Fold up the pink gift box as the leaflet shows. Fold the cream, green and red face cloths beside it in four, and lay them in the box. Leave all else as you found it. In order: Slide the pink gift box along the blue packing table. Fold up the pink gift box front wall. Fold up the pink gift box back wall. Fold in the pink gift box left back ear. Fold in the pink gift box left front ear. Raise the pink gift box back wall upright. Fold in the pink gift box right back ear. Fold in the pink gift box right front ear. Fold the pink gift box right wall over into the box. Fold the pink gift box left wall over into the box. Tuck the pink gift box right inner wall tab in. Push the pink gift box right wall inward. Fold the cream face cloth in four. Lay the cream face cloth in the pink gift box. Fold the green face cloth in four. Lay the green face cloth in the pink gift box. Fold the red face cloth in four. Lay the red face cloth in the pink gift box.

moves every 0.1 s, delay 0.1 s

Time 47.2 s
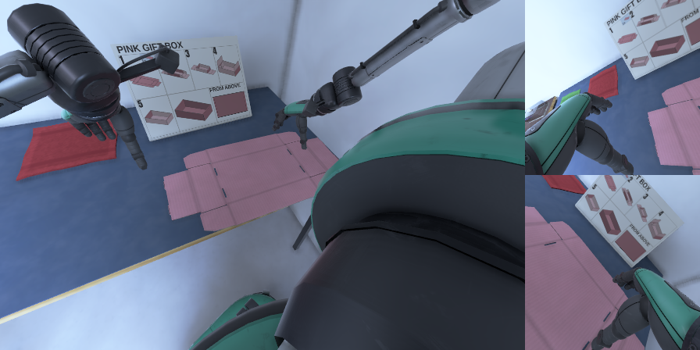C550 R530597370500600500430500571096t515488623i521606624m504606625r487607622l472604602e573483309 L440571321500600501570500429096t515512623i521394624m504394625r487393622l472396602e407539236 E455545

hold
E509499
E531495
E564489
E597484
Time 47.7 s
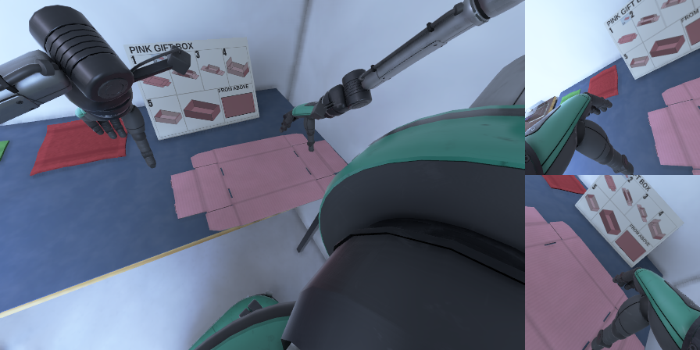C550 R545597366500600500438500578096t515488623i521606624m504606625r487607622l472604602e581483300 L451571327500600501562500422096t515512623i521394624m504394625r487393622l472396602e408539245 E461544

E624480
E639477
E641477
E630479
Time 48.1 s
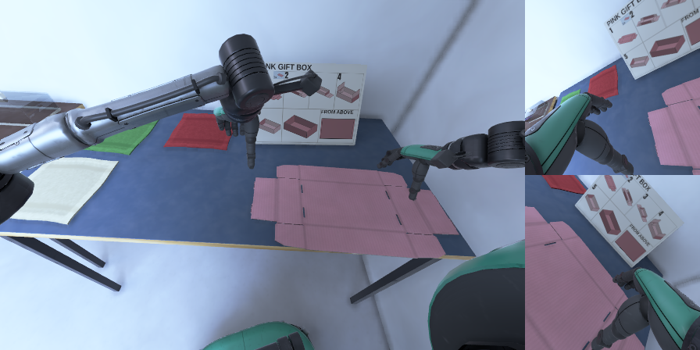C546 R610599321500600500488500599096t515488623i521606624m504606625r487607622l472604602e607485246 L510572337501600500512500401096t515512623i521394624m504394625r487393622l472396602e431541289 E493539

E605483
E570489
hold
hold
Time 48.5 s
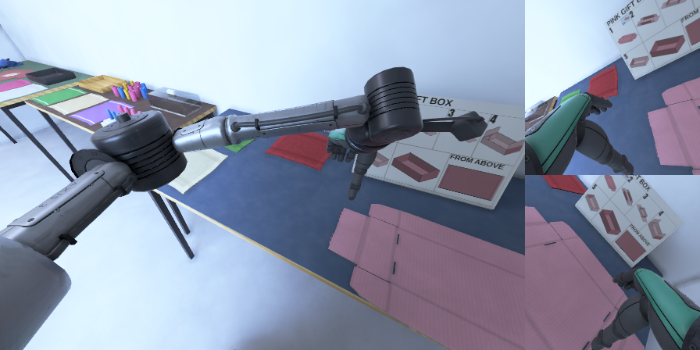C543 R637600275500600500524500597096t515488623i521606624m504606625r487607622l472604602e607486206 L549574325501600500476500403096t515512623i521394624m504394625r487393622l472396602e458542309 E514535

hold
hold
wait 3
B500500495
B500500481
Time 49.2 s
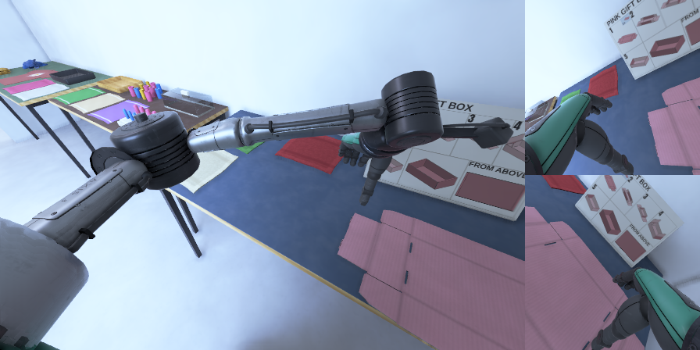C542 R638600272500600500526500597096t515488623i521606624m504606625r487607622l472604602e607486204 L550574325501600500474500403096t515512623i521394624m504394625r487393622l472396602e460542310 E515535

B500500463
B500500448
B500500439
B500500436
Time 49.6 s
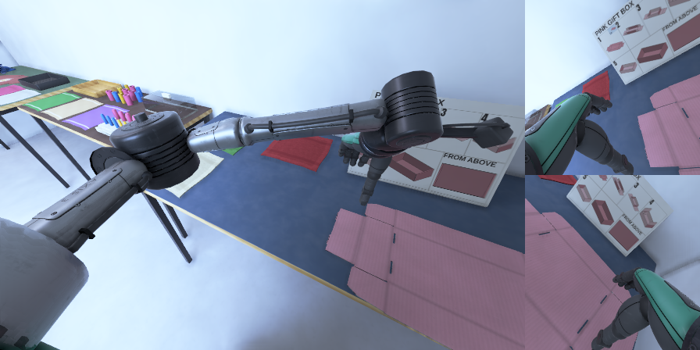C542 R638600272500600500526500597096t515488623i521606624m504606625r487607622l472604602e606486201 L550574325501600500474500403096t515512623i521394624m504394625r487393622l472396602e462542311 E515535

B500500438
B500500447
B500500461
B500500479
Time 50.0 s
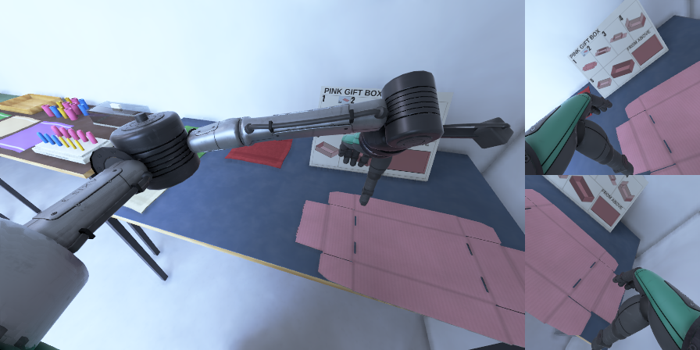C542 R638600272499600500526500597096t515488623i521606624m504606625r487607622l472604602e606486203 L550574325501600500474500403096t515512623i521394624m504394625r487393622l472396602e461542310 E515535

hold
hold
hold
hold
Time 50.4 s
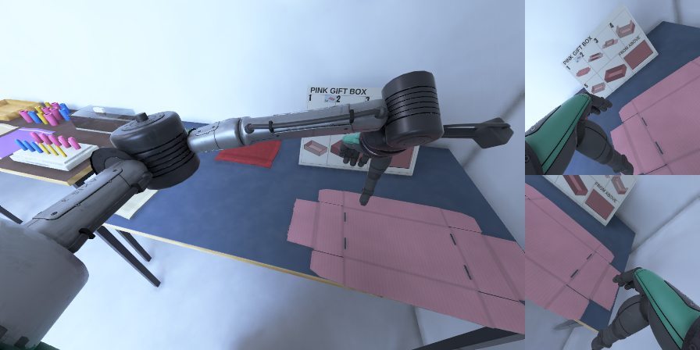C542 R638600272499600500526500597096t515488623i521606624m504606625r487607622l472604602e607486204 L550574325501600500474500403096t515512623i521394624m504394625r487393622l472396602e460542310 E515535

hold
E497501
E481511
E457526
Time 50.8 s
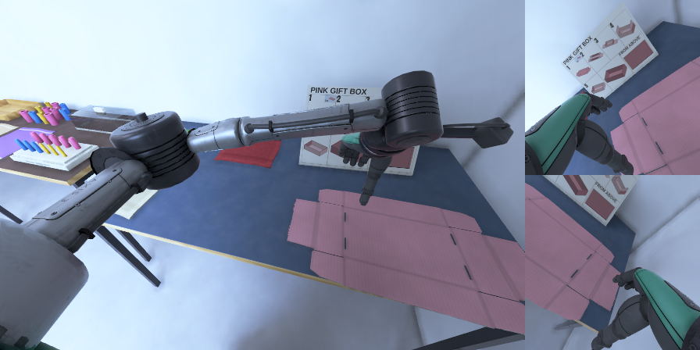C543 R637600273499600500525500597096t515488623i521606624m504606625r487607622l472604602e607486205 L550574325501600500475500403096t515512623i521394624m504394625r487393622l472396602e459542310 E515535

E440536
E444534
hold
hold
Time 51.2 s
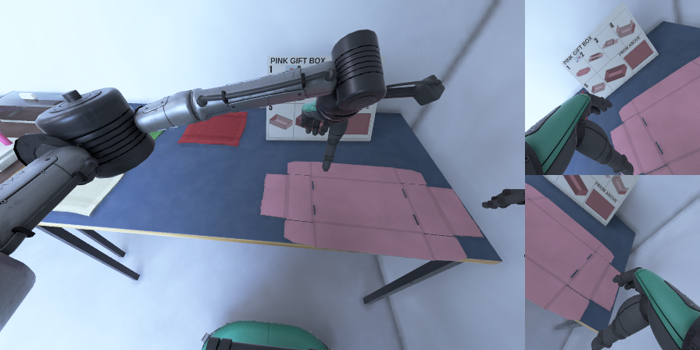C550 R624597303500600500504500600096t515488623i521606624m504606625r487607622l472604602e609483230 L527571335501600500496500400096t515512623i521394624m504394625r487393622l472396602e442539300 E502543

hold
hold
hold
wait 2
L503505500500506500500t500495501i500505501m500505500r500505500l500503502
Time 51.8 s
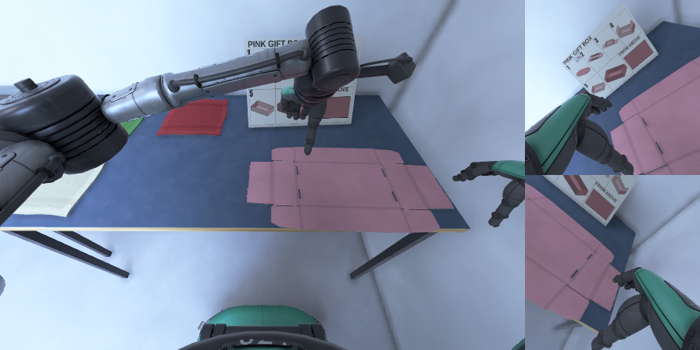C552 R621596308500600500500500600096t515488623i521606624m504606625r487607622l472604602e609483234 L523570336501600500500500400096t515512623i521394624m504394625r487393622l472396602e439539299 E500544

L505510500500513500500t500490501i500510501m500511500r500511500l500508504
L506512500500516500500t500489501i500512501m500512500r500512500l500509505
L506512500500516500500t500487500i500512500m500512500r500512500l501508504
L506511500500515500500t500488500i500511500m500512500r500512500l501507503
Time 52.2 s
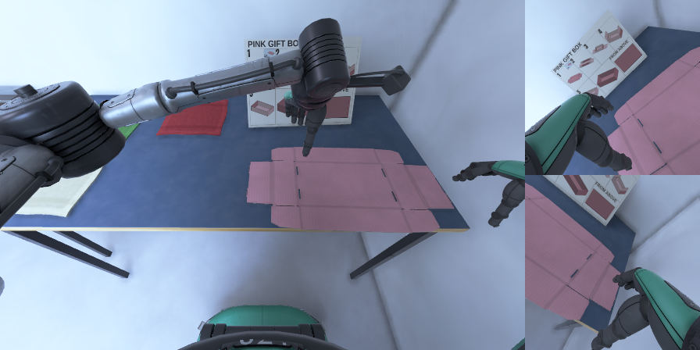C552 R621597308500600500500500600096t515488623i521606624m504606625r487607622l472604602e609483234 L526574336500600500482500402080t515501624i521406626m504405625r488405622l472404607e437541298 E500544

L506512500500515500500i500503500m500502500r500506500l500506502
L506512501500515499500t500498500i500501500m500501500r500501500l500501501
L506512500500516499500t500497500i500502500m500501500r500502500l500504500
L506512500500516500500t500485499i500509500m500506500l500503500
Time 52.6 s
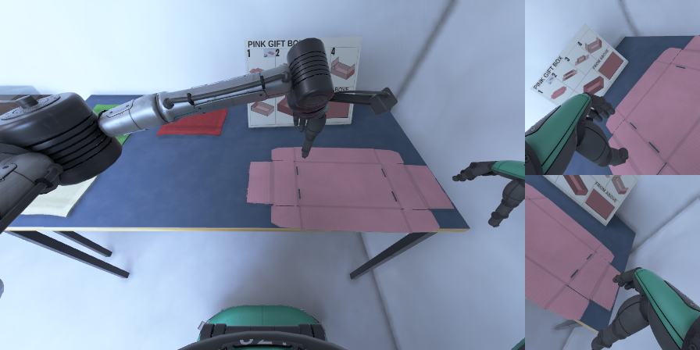C552 R621597308500600500500500600096t515488623i521606624m504606625r487607622l472604602e609483234 L528579336500600500460500408064t515492624i521413626m504411625r488413622l472409609e434545297 E500544

L506512500500515500500t500499500i500501500m500502500r500502500l500501500e496503499
L506511500500515500500i500499500m500502500l499498499
L507511500500515499500
L507511500500515499500
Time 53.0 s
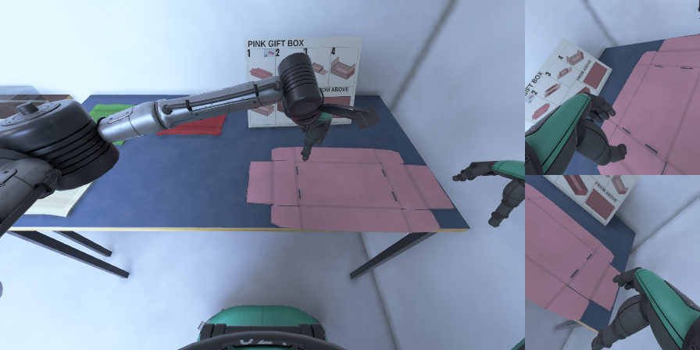C552 R621596308500600500500500600096t515488623i521606624m504606625r487607622l472604602e609483234 L531584336500600500440500420058t515489624i521416626m504415625r488415622l473416611e433546297 E500544

L506512500500515500500
L506512500500516500500
L507512500500516500500
L507512500500515499500
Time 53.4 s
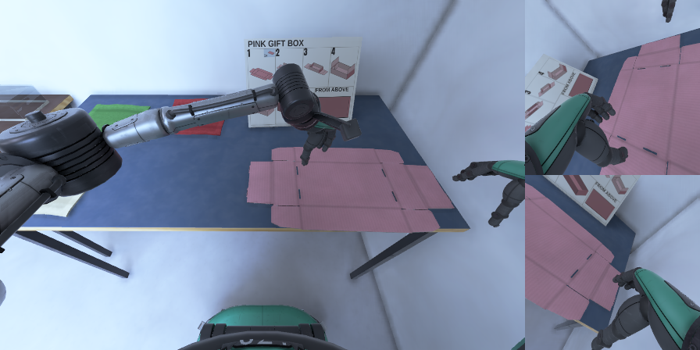C552 R621596308500600500500500600096t515488623i521606624m504606625r487607622l472604602e609483234 L534590337500600500423500436059t515490624i521416626m504416625r488415622l473416611e434549296 E500544

L506512500500515499500
L505511501500515500500
L506511501500516500500
L507511500500516500500
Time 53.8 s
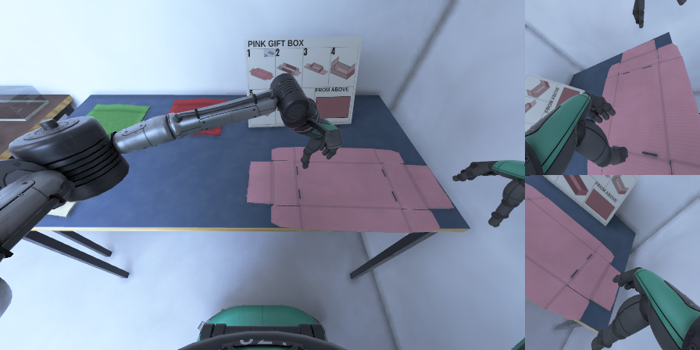C552 R621596308500600500500500600096t515488623i521606624m504606625r487607622l472604602e609483234 L537595337500600500411500455059t515490624i521416626m504416625r488415622l473416611e436552296 E500544

L506512500500515500500
L506512500500515500500
L506513500500515500500
L505517500500513500500e512505499
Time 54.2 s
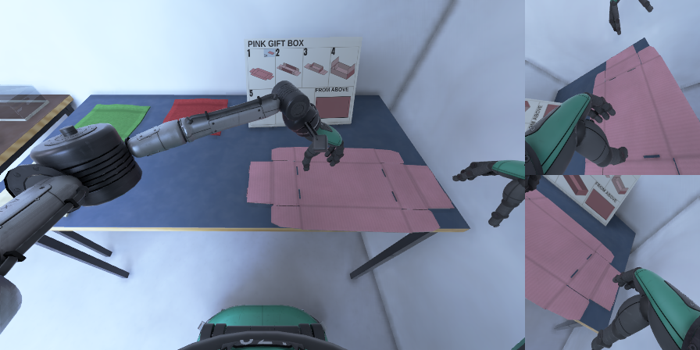C552 R621596308500600500500500600096t515488623i521606624m504606625r487607622l472604602e609483234 L539600337500600500403500477059t515490624i521416626m504416625r488415622l473416611e441554296 E500544

L504523500500511500500e511507498
L504526499500510500500
L504526499500510500500
L504525500500510500500
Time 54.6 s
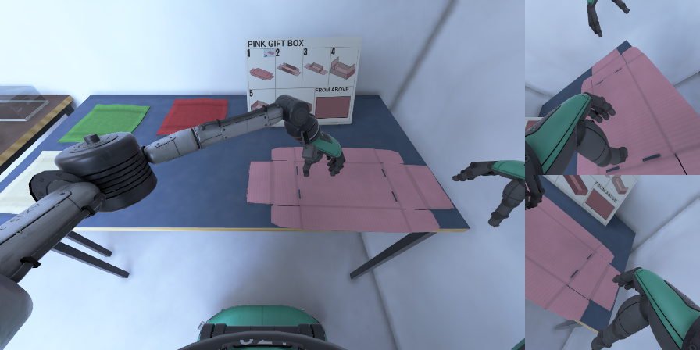C552 R621596308500600500500500600096t515488623i521606624m504606625r487607622l472604602e609483234 L541609337500600500400500491059t515490624i521416626m504416625r488415622l473416611e445557295 E500544

L503524500500509500500
L502515499500506499500
hold
hold
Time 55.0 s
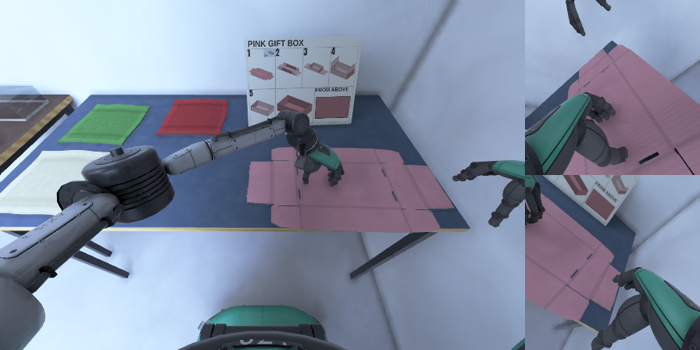C552 R621596308500600500500500600096t515488623i521606624m504606625r487607622l472604602e608483234 L543618337500600500400500504059t515490624i521416626m504416625r488415622l473416611e451561293 E500544

L499500500
hold
L500504500
L500508500
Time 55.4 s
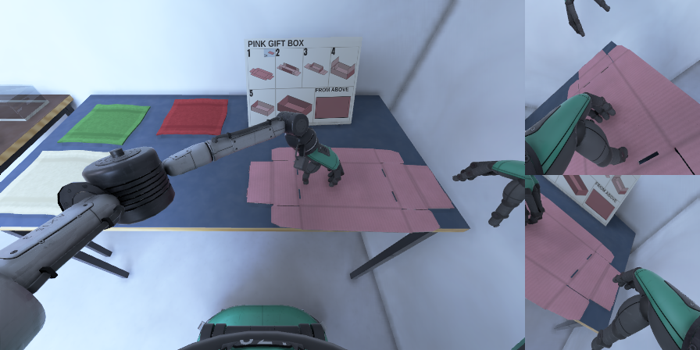C552 R621596308500600500500500600096t515488623i521606624m504606625r487607622l472604602e609483234 L543618337501600500400501504059t515490624i521416626m504416625r488415622l473416611e451562293 E500544

L500510500
L500510500
L500506500
hold
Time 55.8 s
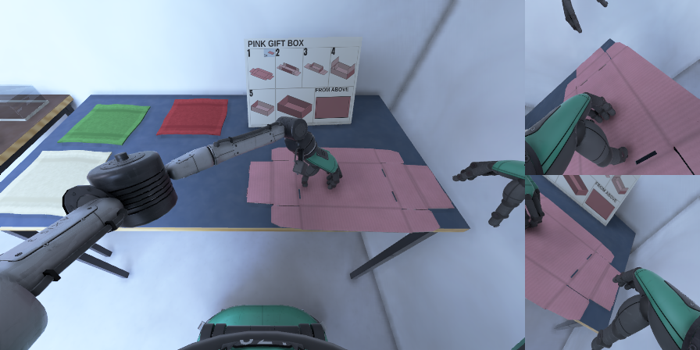C552 R621596308500600500500500600096t515488623i521606624m504606625r487607622l472604602e609483234 L543622337501600500400501504059t515490624i521416626m504416625r488415622l473416611e452563292 E500544

L499503500500500501500m500499500
hold
Lt500501500
L496503500
L492503499m500499501
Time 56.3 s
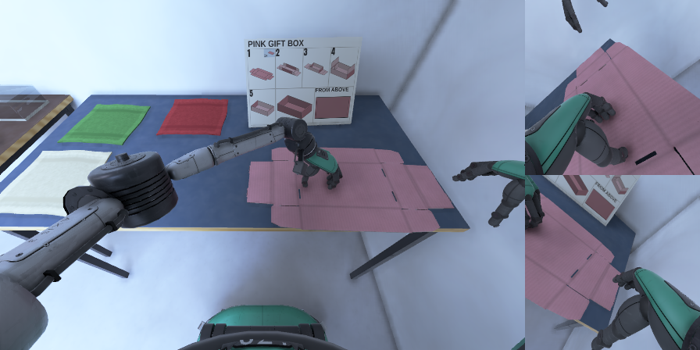C552 R621596308500600500500500600096t515488623i521606624m504606625r487607622l472604602e609483234 L542622337501600500400501504060t515490624i521415626m504415625r488415622l473416611e451563292 E500544

L490503499
L488503499500499501500i500502500
L480503499i500501500m500504500
L472503499m500505500e473499500
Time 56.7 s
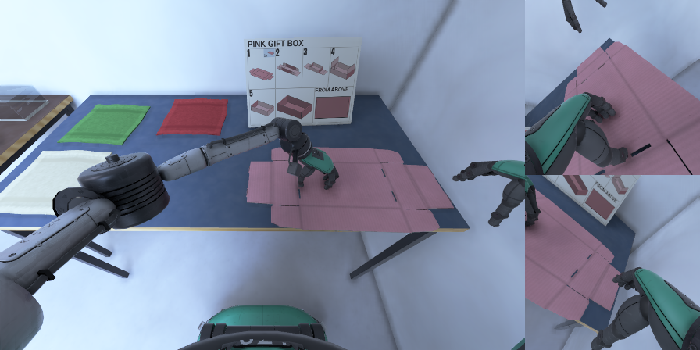C552 R621596308499600500500500600096t515488623i521606624m504606625r487607622l472604602e609483234 L537622337501600500400501503062t515491624i521416626m504412625r488415622l473416611e445564292 E500544

L468503499m500505500
L467503498499499501500m500505500
L467503498m500505500
L467503498
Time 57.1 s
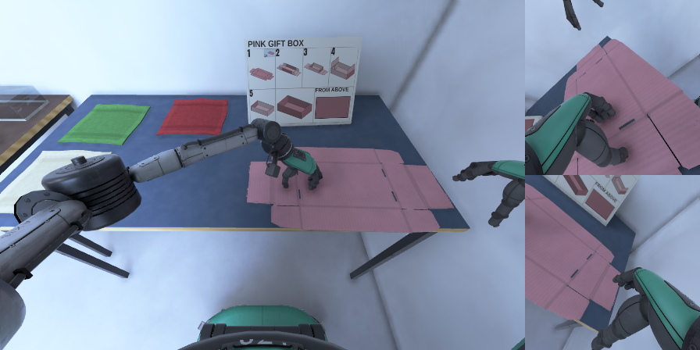C552 R621596308500600500500500600096t515488623i521606624m504606625r487607622l472604602e609483234 L525622336501600500400501502059t515490624i521416626m504416625r488415622l473416611e433564291 E500544

L468503498
L468503498500499501500
L467503498
L466503498499499501500e475497492
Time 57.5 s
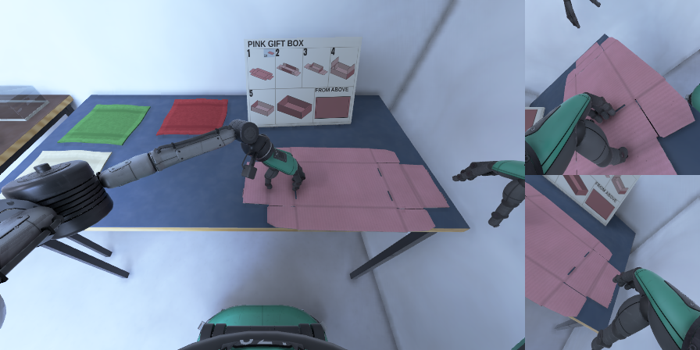C552 R621597308499600500500500600096t515488623i521606624m504606625r487607622l472604602e609483234 L512622335501600501400501502061t515491624i521416626m504414625r488415622l473416611e421565288 E500544

L466503498m500505500e476496492
L467503499m500506500
L468503498499499501500
L467503498
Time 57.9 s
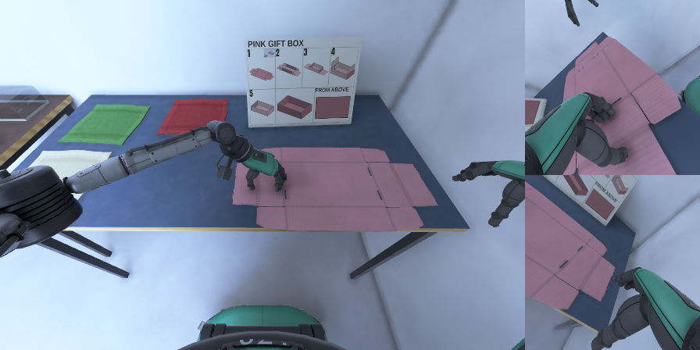C552 R621597308499600500500500600096t515488623i521606624m504606625r487607622l472604602e609483234 L501622335501600501400501501059t515490624i521416626m504417625r488415622l473416611e414564285 E500544

L467503498
L467503498
L467503498499499501500t499501500m500502500
L469503498
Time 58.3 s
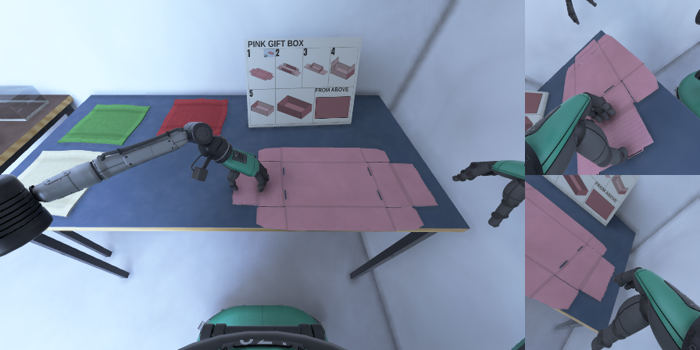C552 R621597308499600500500500600096t515488623i521606624m504606625r487607622l472604602e609483234 L486622334501600500400501500059t515490624i521416626m504417625r488415622l473416611e403563278 E500544

L477502499m500501500
L485502499
L489502499
L490502499m501501500e494495497
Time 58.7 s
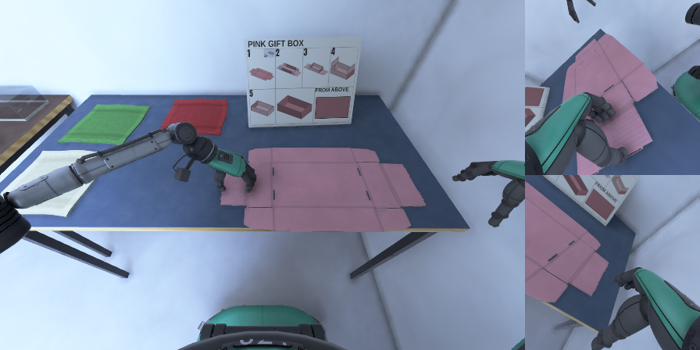C552 R621597308500600500500500600096t515488623i521606624m504606625r487607622l472604602e609483234 L479622334501600500400501500059t515490624i521416626m504416625r488415622l473416611e399562275 E500544

L493502499
Lt500501500
hold
Lm500502500
R500499500
R499493500e500495498 L498496499500500501500t501500500i500500499e503505494
